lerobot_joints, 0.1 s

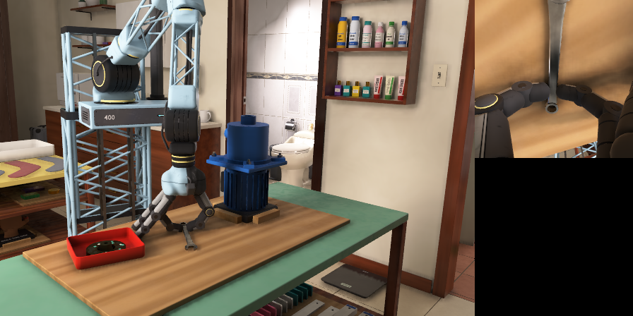R joints -14 51 -19 108 35 27 76, 687 -3 815, 1 1 -100, -27 -96 -1, 7, tips 0 -18 158, 30 121 160, 0 13 160, -30 123 159. Torso joints 564. Base. Camera 1687 -441 1240, -84 50 -21, 51 86 2
{"j1.pos": -14.3, "j2.pos": 50.9, "j3.pos": -18.8, "j4.pos": 108.0, "j5.pos": 35.3, "j6.pos": 26.5, "j7.pos": 75.9, "grip.pos": 5, "thumb_x.pos": 0.0, "thumb_y.pos": -17.6, "thumb_z.pos": 157.9, "index_x.pos": 30.3, "index_y.pos": 121.1, "index_z.pos": 160.1, "middle_x.pos": 0.0, "middle_y.pos": 13.1, "middle_z.pos": 159.8, "ring_x.pos": -30.3, "ring_y.pos": 122.8, "ring_z.pos": 158.7, "t1.pos": 564.1, "forward.pos": 0.0, "left.pos": 0.0, "turn_left.pos": 0.0}

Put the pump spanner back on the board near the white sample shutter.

{"j1.pos": -13.6, "j2.pos": 51.0, "j3.pos": -18.1, "j4.pos": 108.0, "j5.pos": 35.5, "j6.pos": 26.4, "j7.pos": 75.2, "grip.pos": 0, "thumb_x.pos": 0.0, "thumb_y.pos": -15.7, "thumb_z.pos": 156.7, "index_x.pos": 30.3, "index_y.pos": 120.7, "index_z.pos": 160.5, "middle_x.pos": 0.0, "middle_y.pos": 8.5, "middle_z.pos": 157.7, "ring_x.pos": -30.3, "ring_y.pos": 120.3, "ring_z.pos": 160.3, "t1.pos": 563.7, "forward.pos": 0.0, "left.pos": 0.0, "turn_left.pos": 0.0}
